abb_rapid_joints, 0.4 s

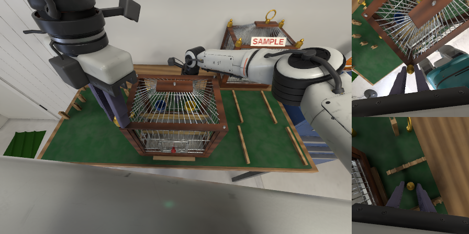R joints 86 -4 -117 45 -67 55 -21, 591 46 836, 10 22 -97, 91 -42 0, 38. L joints 135 42 -110 127 -51 85 51, 284 163 1093, -11 5 -99, -41 -91 0, 24. Torso joints 395. Base. Head 7 57. Camera 139 9 1350, 54 7 -84, 12 -99 0
T_ROB_R: MoveAbsJ [86.3,-4.2,-117.4,44.6,-67.3,55.4,-21.4], vmax, fine, tool0;
T_ROB_R: g_MoveTo 38.4;
T_ROB_L: MoveAbsJ [135.2,42.4,-110.3,127.5,-51.5,85.2,51.4], vmax, fine, tool0;
T_ROB_L: g_MoveTo 23.8;
Set_torso [394.9];
Set_base [0.0,0.0,0.0];
Set_head [7.0,57.2];

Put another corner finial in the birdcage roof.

T_ROB_R: MoveAbsJ [85.9,-4.5,-117.5,44.3,-67.5,55.0,-21.4], vmax, fine, tool0;
T_ROB_R: g_MoveTo 15.4;
T_ROB_L: g_MoveTo 13.9;
Set_head [6.9,57.2];
